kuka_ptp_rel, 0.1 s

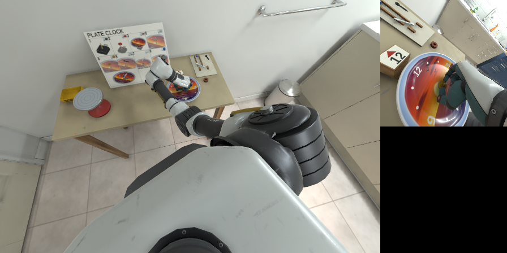R joints 36 -3 57 -37 -107 109, 504 -312 887, 0 0 -100, -41 -91 0, 9, tips 17 30 107, 18 62 109, 7 45 62, -10 42 56, -22 42 51. Torso joints 424. Base. Head -35 65. Camera 43 -37 1505, 34 -24 -91, -57 -82 0

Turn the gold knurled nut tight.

PTP_REL {A1 0.43, A2 0.08, A3 -0.73, A4 0.52, A5 -0.49, A6 2.08}
GRIP(0.0)
